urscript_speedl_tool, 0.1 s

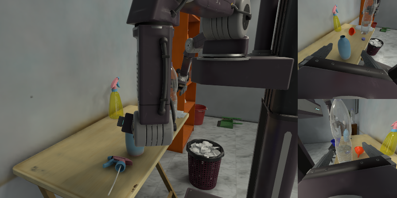R 129 234 1022, -44 14 -89, -90 -15 42, 110. L -28 239 526, -12 40 91, 96 27 1, 110. Camera 388, 0 27 96, 100 1 0

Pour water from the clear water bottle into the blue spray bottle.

speedl(in_tool([-0.129, -0.103, 0.042, -0.38, 0.43, 0.38]), a=5) # right
rq_move(0) # right
speedl(in_tool([-0.099, 0.032, 0.080, 0.56, 0.23, -0.82]), a=5) # left
rq_move(0) # left
